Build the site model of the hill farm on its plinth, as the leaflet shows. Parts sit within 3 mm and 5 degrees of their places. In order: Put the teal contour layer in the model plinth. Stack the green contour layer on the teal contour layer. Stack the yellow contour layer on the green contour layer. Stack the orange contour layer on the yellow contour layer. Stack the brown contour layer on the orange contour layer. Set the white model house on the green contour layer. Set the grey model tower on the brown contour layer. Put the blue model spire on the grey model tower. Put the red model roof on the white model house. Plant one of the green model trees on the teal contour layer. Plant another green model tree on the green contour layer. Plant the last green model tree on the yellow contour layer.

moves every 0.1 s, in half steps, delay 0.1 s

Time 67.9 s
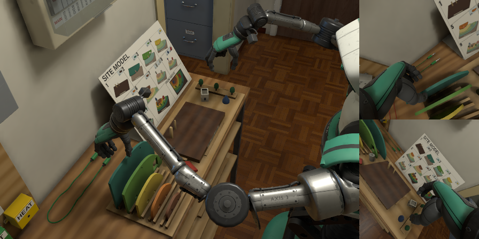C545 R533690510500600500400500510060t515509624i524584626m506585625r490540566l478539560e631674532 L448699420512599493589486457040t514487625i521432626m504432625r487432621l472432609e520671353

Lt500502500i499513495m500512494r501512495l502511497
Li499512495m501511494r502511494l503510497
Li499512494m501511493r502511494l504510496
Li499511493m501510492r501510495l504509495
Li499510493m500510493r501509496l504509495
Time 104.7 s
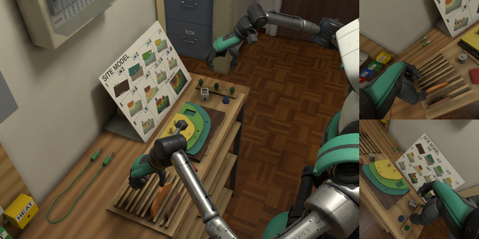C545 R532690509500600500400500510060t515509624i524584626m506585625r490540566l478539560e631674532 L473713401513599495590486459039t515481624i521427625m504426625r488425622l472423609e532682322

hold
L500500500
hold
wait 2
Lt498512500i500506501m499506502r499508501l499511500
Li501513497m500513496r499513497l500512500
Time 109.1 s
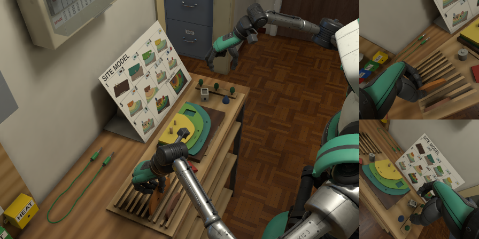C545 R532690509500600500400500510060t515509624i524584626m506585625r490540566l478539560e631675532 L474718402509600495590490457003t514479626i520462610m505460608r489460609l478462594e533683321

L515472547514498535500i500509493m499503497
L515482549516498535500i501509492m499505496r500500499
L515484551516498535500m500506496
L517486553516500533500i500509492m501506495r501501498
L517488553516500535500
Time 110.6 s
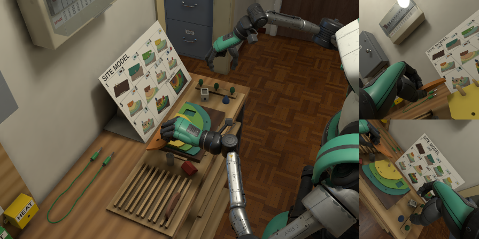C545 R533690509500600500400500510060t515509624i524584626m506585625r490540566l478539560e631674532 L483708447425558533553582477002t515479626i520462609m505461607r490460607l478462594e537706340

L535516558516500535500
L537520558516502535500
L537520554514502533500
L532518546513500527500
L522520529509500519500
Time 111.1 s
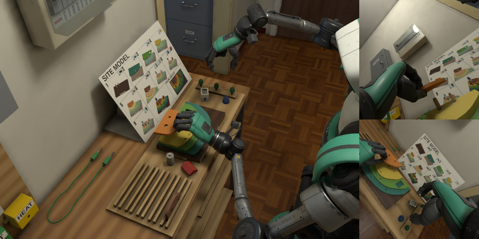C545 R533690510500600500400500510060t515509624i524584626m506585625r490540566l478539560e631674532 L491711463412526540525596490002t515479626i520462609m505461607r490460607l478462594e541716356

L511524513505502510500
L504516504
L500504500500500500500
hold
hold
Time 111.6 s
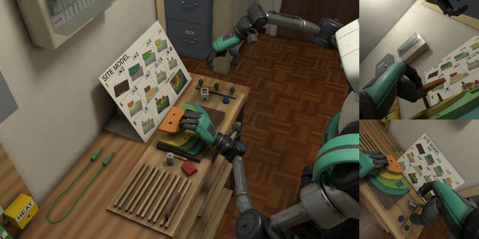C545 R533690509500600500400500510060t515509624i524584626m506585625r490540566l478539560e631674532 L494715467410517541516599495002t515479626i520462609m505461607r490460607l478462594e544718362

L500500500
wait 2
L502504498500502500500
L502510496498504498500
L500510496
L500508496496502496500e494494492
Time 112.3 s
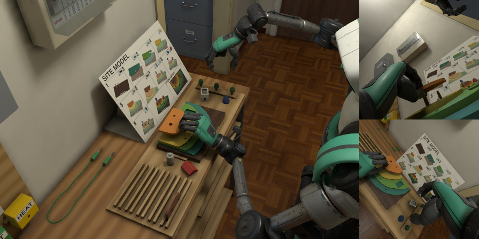C545 R533690510500600500400500510060t515509624i524584626m506585625r490540566l478539560e631674532 L494717467411518542517598494002t515479626i520462609m505461607r490460607l478462594e544718361

L500508498496502492500
L500506500496502492500
L500510502496500494500
L498510500496500494500
L498510500496500494500
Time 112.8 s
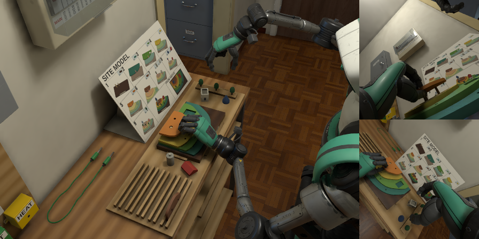C545 R533690510500600500400500510060t515509624i524584626m506585625r490540566l478539560e631674532 L494719467413524543522597490002t515479626i520462609m505461607r490460607l478462594e543717359

L498508500498500496500
hold
L500502500500500498500
hold
hold
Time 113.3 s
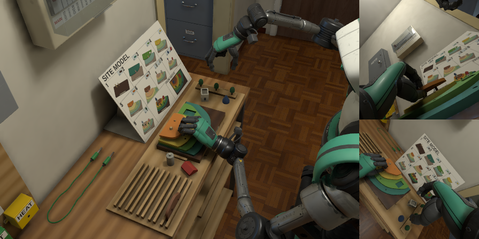C545 R533690510500600500400500510060t515509624i524584626m506585625r490540566l478539560e631674532 L494721467414528542526596489002t515479626i520462609m505461607r490460607l478462594e544718359

hold
L506498496t501489498i500501499m500501500r500500501l501500500
L512498493t500501500i500501500m500501500r500501500l500499500
L518498493i500499500m500499500r500499500l500499501
L521498491t500502500i500499500r499498500l501497501
L519500491t500502500i500498500m500497500l500497502
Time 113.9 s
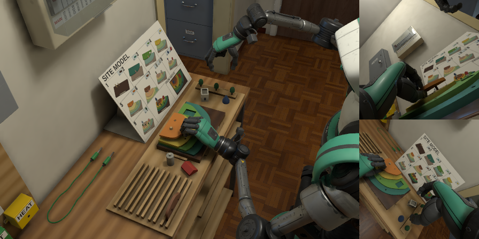C545 R532690510500600500400500510060t515509624i524584626m506585625r490540566l478539560e631674532 L497721466414528543526596489004t515480626i520461610m505461608r490460607l479463593e544718358

L517500491t500503499i500496502m500495502r499497501l499495503
L514500493t500504499i500480511m499483510r497486507l500483511
L515498491498500498500t500503498i500475513m499478513r497481509l500474513
L511484487494500492500t500502499m500483510r498480509l497478510
L505468480493498484500t500501499i501484505m499483507r501486505l498482506
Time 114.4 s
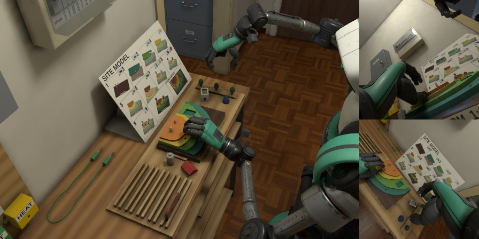C545 R533690510500600500400500510060t515509624i524584626m506585625r490540566l478539560e631674532 L501721463414530542527596488027t515482624i520440621m505441619r486442616l477443605e545719356

L496458472489498475500t500498500i501490503m499488505r501490503l497487503e486484467
L490458465486500469500r502491503l498490501
L482464459484500467500i500497501m500496502r501493502l498493500
L479474453484500467500t500499500i500498500
L477478451484500467500m500499500
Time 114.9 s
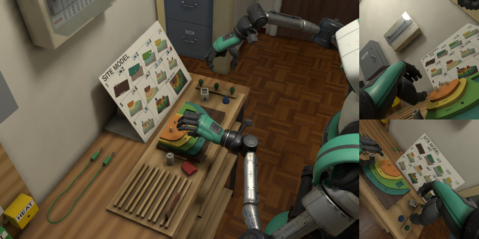C545 R533690510500600500400500510060t515509624i524584626m506585625r490540566l478539560e631674532 L499712454425555537550584477039t515481624i521427625m504427625r487426621l473425609e542715346

L475480451484500467500e480464463
L475482451484498467500e478458465
L475486449484498467500e480458465
L477488445484500465500
L477492443484500465500
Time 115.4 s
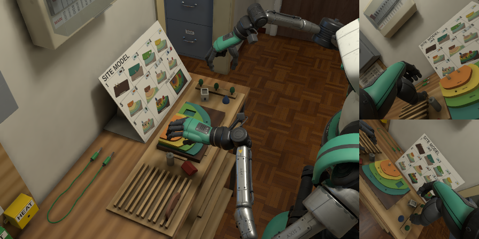C545 R533690510500600500400500510060t515509624i524584626m506585625r490540566l478539560e631674532 L493708440446580526572560467040t515481624i521426625m504426625r488426621l472424609e537705336

L477496441486500467500
L477502439486498467500
L478504435484498465500
L480508433484500465500
L480514431484500467500
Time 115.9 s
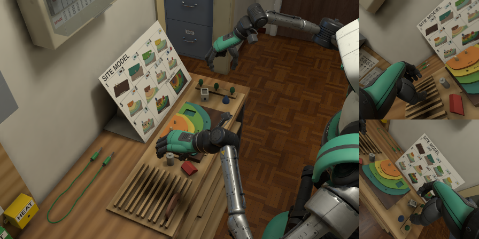C545 R533690510500600500400500510060t515509624i524584626m506585625r490540566l478539560e631674532 L488709423473595513587530460040t515481624i521426625m504426625r488426621l472424609e536695326

L480516429484500467500e504462466
L480516429484500465500
L480516429484500467500
L481520435486500469500
L485524445487500473500
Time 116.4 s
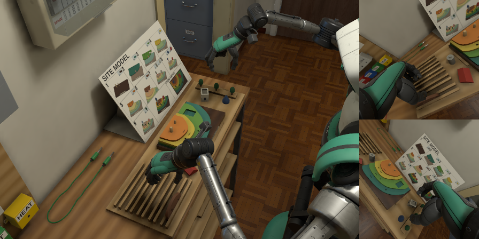C545 R533690509500600500400500510060t515509624i524584626m506585625r490540566l478539560e631674532 L484714403504600499591496458040t515481624i521426625m504426625r488426621l472424609e537686318

L492528466493500484500
L497530486
L500520496
L500508500
hold
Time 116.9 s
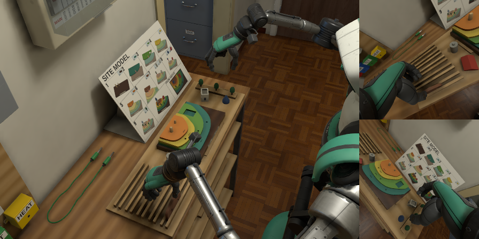C545 R533690509500600500400500510060t515509624i524584626m506585625r490540566l478539560e631674532 L483720397514599495590485458040t515481624i521426625m504426625r488426621l472424609e539686316

L500500500
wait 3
Lt498512500i501506501m500506502r499506502l499510500
Li501513497m500513496r499513497l500512499
Li501513497r499513497l500512499
Li500513496m500513495r501513496l501511498
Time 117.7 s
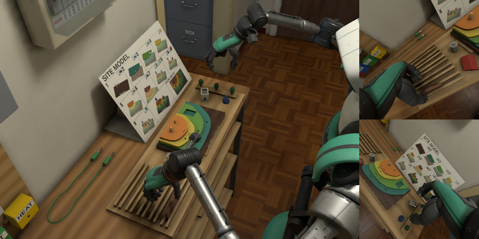C545 R533690509500600500400500510060t515509624i524584626m506585625r490540566l478539560e631674532 L483721397514599495590485458041t514491624i522435624m504435624r487434621l472434609e539686316

Li499512495m501512494r502512495l502511497
Li499512495m501511494r502511495l503510497
Li499512494m501511493r501511494l504510496
Li499511493m500510492r501510494l504509495
Li499511493m500510492r501509494l504509495
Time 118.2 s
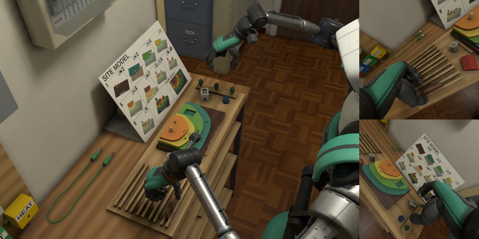C545 R533690509500600500400500510060t515509624i524584626m506585625r490540566l478539560e631674532 L483721397513599495590485458025t513493624i521453616m505452615r488452613l475450604e539686316

Li499509493m500507494l504508495
Li499506495l503506495
hold
L500502500498500500500r500501500l501502497
L500514502498500502500l501501497
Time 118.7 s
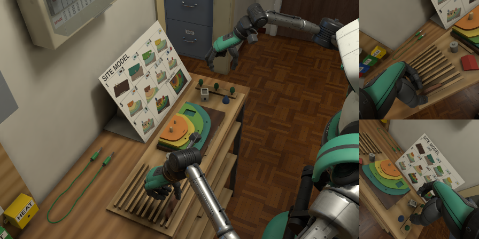C545 R533690509500600500400500510060t515509624i524584626m506585625r490540566l478539560e631674532 L483721397513599494590485458015t513493624i519464608m505461607r489459608l479461596e539686316

L502528502498502502500
L502536502500502502500l501500499
L500536500
L502532498
L504524498
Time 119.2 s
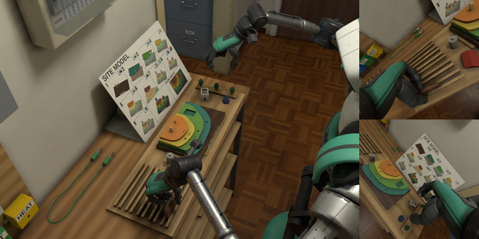C545 R533690509500600500400500510060t515509624i524584626m506585625r490540566l478539560e631674532 L483728397512599493590486458015t513493624i519465608m505461607r489460608l479462594e540688316

L504512498
hold
hold
Lt502481501
L500500500t502480501
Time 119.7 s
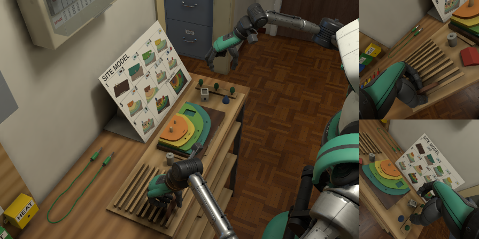C545 R533690510500600500400500510060t515509624i524584626m506585625r490540566l478539560e631674532 L483731397512599494590486458015t513492624i519465608m505461607r489460608l480462594e540688315

Lt502480500
Lt502479498i500501499
Lt502477496i500503497
Li500506495
Lt502479496i500509493m500502499
Li501509493m501503499
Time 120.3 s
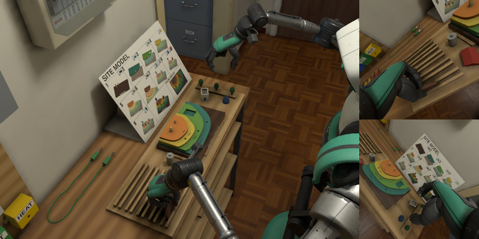C545 R533690509500600500400500510060t515509624i524584626m506585625r490540566l478539560e631674532 L483731397512599494590486458002t515478626i520462609m505460608r489460608l480462594e540688315

Li500509492m501504498
hold
hold
L500474502
L500448504502500502500i499504497m500501498
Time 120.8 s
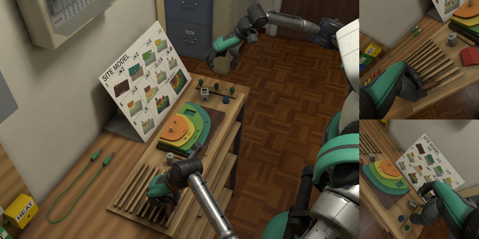C545 R533690509500600500400500510060t515509624i524584626m506585625r490540566l478539560e631674532 L483730397513599493590486458002t515479626i520462609m506461609r489460608l480462594e540688315

L499440520505500512500i499506496m500502497
L500450538511500525500i498508494m500502496
L501464550514498533500i498508493m499504495
L501476554514498535500i498509492m499505495
L501482556516498535500i499509491m499506496
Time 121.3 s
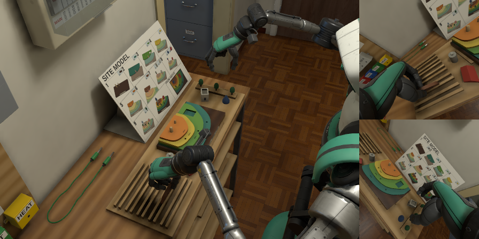C545 R533690510500600500400500510060t515509624i524584626m506585625r490540566l478539560e631674532 L482718406494600502591506458002t515478626i520462610m505460606r489459609l480462594e539688316

L501484558516500535500
L501486558516500535500i500505496m501501502
L501486560516500535500i500507495m501501503e497530526
L503490562516500535500i501508494e498534532
L503490564516500535500e502540538
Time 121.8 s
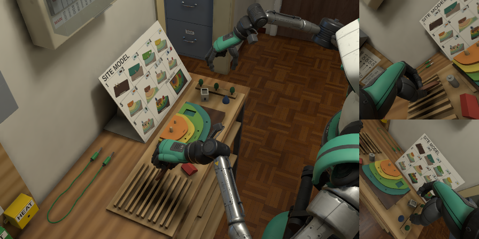C545 R533690509500600500400500510060t515509624i524584626m506585625r490540566l478539560e631674532 L481713422462591516583541462002t515478626i520462609m505460609r489460609l480462594e538695322

L503490564518500535500i500508493m500504497e504544542
L501492564518500535500i499508492m500505494e505546546
L501494564516500535500e509546551
L502492566516500535500e511542553
L506494566516500537500i499504497m500501497e513540555
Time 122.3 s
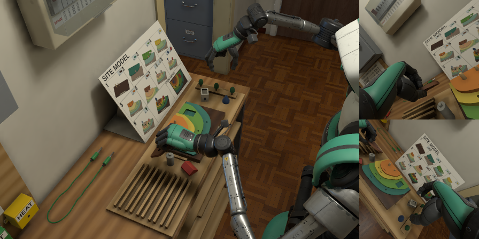C545 R532690509500600500400500510060t515509624i524584626m506585625r490540566l478539560e631674532 L480710442434569530563572472002t515478626i520462609m505461608r489460609l480462594e540709337

L509498565518500537500i499507496m500502496e515538555
L515502563518500535500e517534555
L523506561516500535500m501504496e519532557
L531510562516500537500i499508493m501505497e519528559
L537514560516502535500i500509492m501505498e517522561
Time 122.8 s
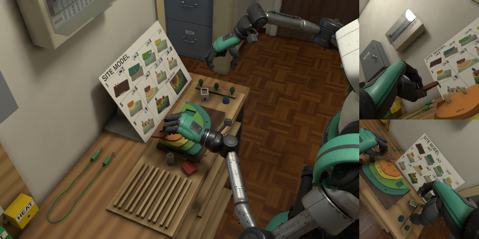C545 R533690509500600500400500510060t515509624i524584626m506585625r490540566l478539560e631674532 L483710458417542537539591484002t515478626i520462610m505460607r489460609l480462594e543716349

L537514554514502531500e513516559
L532514546513500527500
L520518529509500519500
L509520515505500510500
L504514504
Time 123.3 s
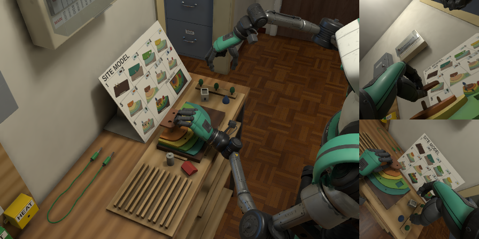C545 R533690510500600500400500510060t515509624i524584626m506585625r490540566l478539560e631675532 L491714470410517541517598495002t516479626i520462609m506461607r489460609l480462594e547720364

hold
L500502500
hold
hold
hold
L500502496498500498500
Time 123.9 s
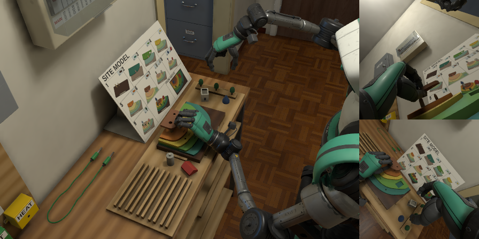C545 R533690510500600500400500510060t515509624i524584626m506585625r490540566l478539560e631674532 L491715470410517541516599495002t516479626i520462609m506461607r489460609l480462594e547721365

L500508494494500496500
L500510494494500496500
L500508496494500496500
L500506500494500492500
L498506502495500488500
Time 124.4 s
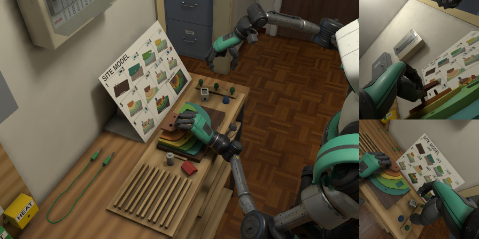C545 R533690510500600500400500510060t515509624i524584626m506585625r490540566l478539560e631675532 L491717469411522540520598491002t516479626i520462609m506461607r489460609l480462594e548721363

L496506502495500488500
L498506500493500488500
L498506500493500488500
L498504500496500492500
L498502500498500496500
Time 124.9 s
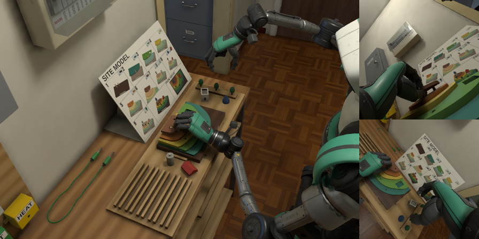C545 R533690509500600500400500510060t515509624i524584626m506585625r490540566l478539560e631674532 L490719470414534538531594485002t516479626i520462609m506461608r489460609l480462594e548722362

hold
L500502500500500498500
hold
Li499503497m499500500
Li499505495
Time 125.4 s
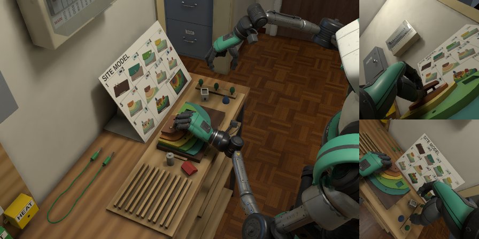C545 R533690509500600500400500510060t515509624i524584626m506585625r490540566l478539560e631674532 L490719470415536538532593485002t516478626i520462610m506461608r489460609l480462594e548722362

Li498508493
Li498509492m500502498
Rt500503500i500498500m501497500 Lt501485497i499507494
Rt500505500i500496500m501495500 L504500496t500495499i500502498m500501499
Rt500505500i500496500m500495500 L512500495t500501500i500499500m500499500r500499500
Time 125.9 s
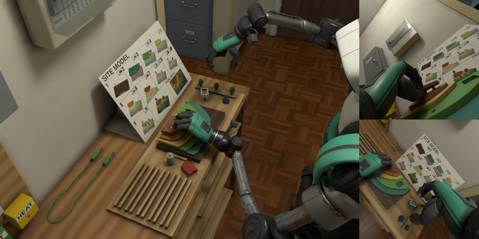C545 R533690509500600500400500510058t515510624i524583626m506583625r490540566l478539560e631675532 L490720470415536538532593485002t516477626i520461610m505460608r489459609l480462594e549722362

Rt500501500i500500499m500499500 L516500493i500499501m500499501l500499501
Rt500508499i500496499m500496499r500501499l501500499 L521500491t500503500i500499501m500498501r499498500l499498501
Rt500501500i500498500m500498500r500501500 L521500491498500500500t500504500i500499500m500498501r499497500l499497501
Rt500506499i500496500m500496499 L518500493t500507499i501488506m501489507r496488506l497489507
Rt500498500i500500501m500500501r500500501 L516500493t500509498i501476511m501482510r496479509l495478512
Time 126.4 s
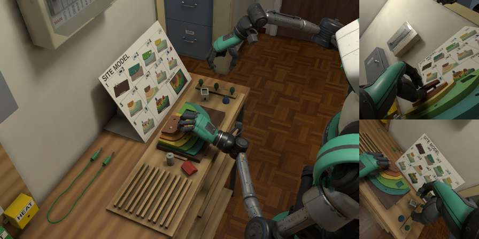C545 R533690509500600500400500510046t515517624i524578625m506578625r490540565l479539559e631675532 L495720468415536538532593484005t516477626i520458611m505457610r488456609l479459595e550723360

Rm500501500 L516498493t499509498i501476510m501482510r498479509l495476512
L511484487494502494500i500480507m499482508r500484506l497481507
L505470480489504485500t499506499i500490504m498486506r502488504l499488502e488490471
L495460476485508479500t500501500i499494503m498490504r502491502l499490501
R498502502 L489458475483510475500t500496501m499494502r502494501l499492501
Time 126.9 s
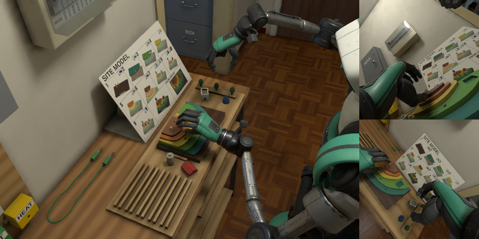C545 R533690510500600500400500510048t515516624i524579626m506579625r490540566l479539559e631675532 L497716464419544538539590479041t515485623i522428625m505430624r486430621l474430609e550723356

R487524511500498500500 L489462479481510473500i500499500
R477550523500494500500 L489470483481510475500i500499500
R466568534500492500500 L489480487483508477500t500498500
R462576540500492502500 L491486489487506481500
R460580540500492502500 L492488492489506483500
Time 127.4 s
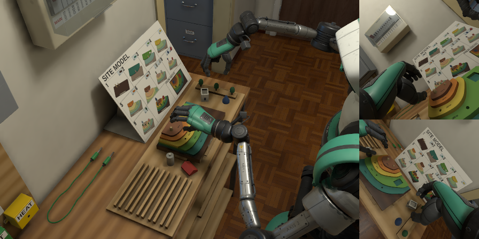C545 R527701515500600500400500505048t515516624i524579626m506579625r490540566l479539559e630678531 L495709459434567535554574461040t515481624i521426625m504426625r488426621l472424610e543717349

R462580538500492502500 L491488489489506485500e476474491
R466574534500492502500 L487488485485508481500
R472562529 L483486483483508475500
R483548517502498502500 L483484481482510471500
R492534506 L483486477480512471500
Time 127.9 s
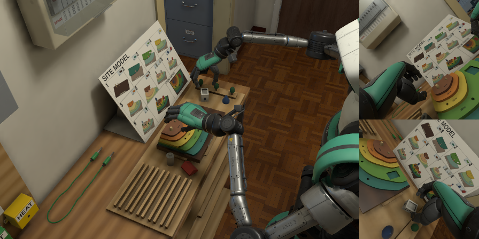C545 R518720524500600500400500499048t515516624i524579626m506579625r490540566l479539559e626685528 L492706455450582529564557448039t515481624i521426625m504426625r488426621l472424610e537709347

R498518500 L485486475480512471500
R500506500500500500500 L483488475480510471500
L483490475480510471500
L483494473480510471500
L482496471479512473500e480464503
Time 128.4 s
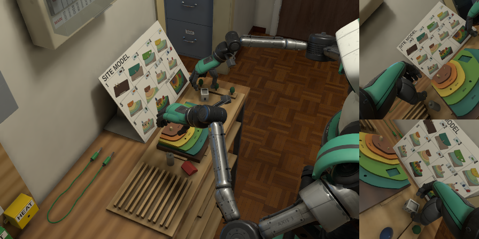C545 R517724525499600500400499499048t515516624i524579626m506579625r490540566l479539559e625686528 L489704448477596516569528433039t515481624i521426625m504426625r488426621l472424610e530700347

L481496473481512473500
L483500475481510473500
L487508477483508477500
L493518486491504485500
L496524494496502494500
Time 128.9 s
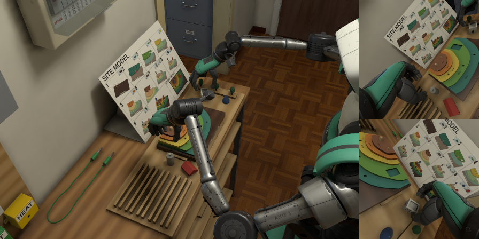C545 R517724525499600500400499499048t515516624i524579626m506579625r490540566l479539559e625686528 L485705441500600500565500424039t515481624i521426625m504426625r488426621l472424610e526692349

L500518498
hold
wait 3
L500500500t500501500i500498500m500499500
Lt500507501i501491502m500495501r500505498l500501500
Lt500518502i502479502m501484502r501521487l503515496
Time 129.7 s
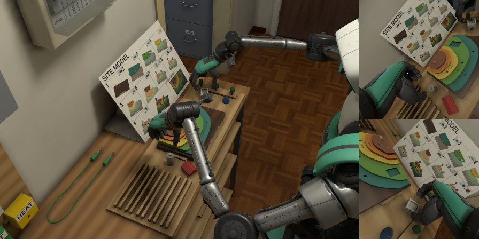C545 R517724525499600500400499499048t515516624i524579626m506579625r490540566l479539559e625686528 L485708440501600500565499424040t515481624i521426625m504426625r488426621l472424610e526693349

Lt500524500i502476500m502475501r502533467l506533481
Lt500524498i502479497m502474499r502528454l506534463
Lt500516497i501488497m501482498r501512462l504521459
Lr501502478l501506470
hold
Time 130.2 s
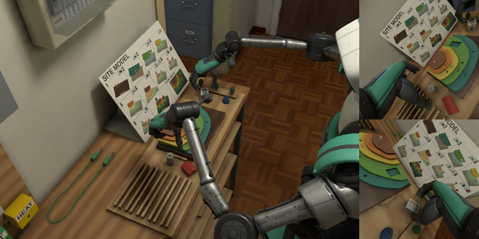C545 R517724525499600500400499499048t515516624i524579626m506579625r490540566l479539559e625686528 L485708440501600500565499424096t515510624i523397625m506396626r490460575l479461575e526693349

Lr500500497
Lr500500498l500499497
Ll500500499
Ll500500499
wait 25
R502512502
R502524502
